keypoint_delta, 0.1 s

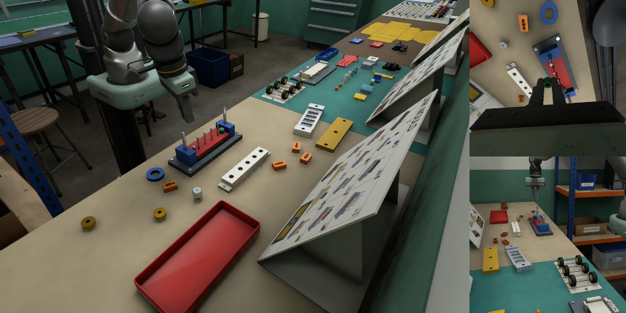R -117 354 604, 14 99 9, -54 0 84, 14. Camera 516, 0 63 78, 100 0 0

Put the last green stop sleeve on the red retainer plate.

R505539509494500524502500496
